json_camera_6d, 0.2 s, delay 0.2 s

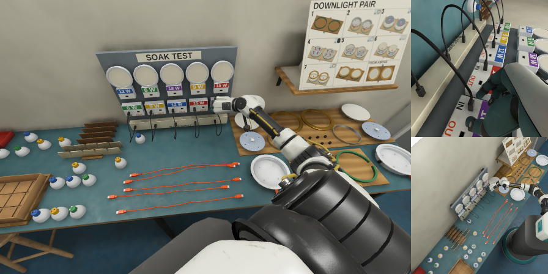R 58 -151 850, -18 -25 95, -98 13 -15, 19, tips 15 22 124, 15 69 126, 6 43 71, -10 40 62, -21 40 57. Base. Head -36 50. Camera 717, 0 -64 -77
{"arm": {"position": [0.058, -0.151, 0.850], "rotation": [0.090, 0.959, 0.270, -0.980, 0.133, -0.147], "gripper": 0.019, "thumb": [0.015, 0.022, 0.124], "index": [0.015, 0.069, 0.126], "middle": [0.006, 0.043, 0.071], "ring": [-0.010, 0.040, 0.062], "little": [-0.021, 0.040, 0.057]}, "base": [0.000, 0.000, 0.000], "head": [-0.629, 0.868]}

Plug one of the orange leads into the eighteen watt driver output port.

{"arm": {"position": [0.040, -0.133, 0.810], "rotation": [0.150, 0.950, 0.275, -0.959, 0.207, -0.192], "gripper": 0.014, "thumb": [0.015, 0.027, 0.124], "index": [0.015, 0.067, 0.125], "middle": [0.006, 0.044, 0.074], "ring": [-0.010, 0.040, 0.065], "little": [-0.021, 0.039, 0.059]}, "base": [0.000, 0.000, 0.000], "head": [-0.629, 0.868]}
